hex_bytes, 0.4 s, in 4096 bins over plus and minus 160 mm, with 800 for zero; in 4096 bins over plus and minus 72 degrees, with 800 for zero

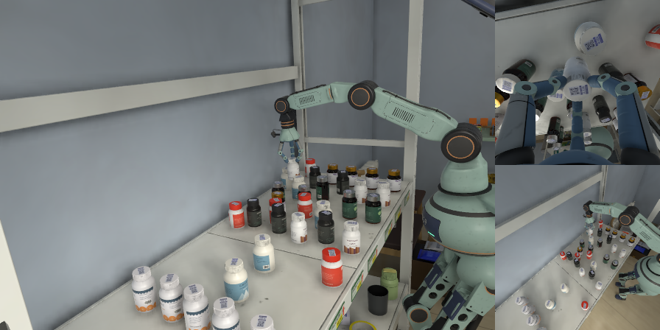R 170 435 1586, 8 100 1, 95 -8 30, 37, tips 0 -27 145, 23 13 145, -23 13 145. Base. Camera 601, -2 27 96, 100 8 0

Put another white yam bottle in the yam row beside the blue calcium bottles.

7FC7C6AC07ED7F195BD7F800800800800800800800800800800800800
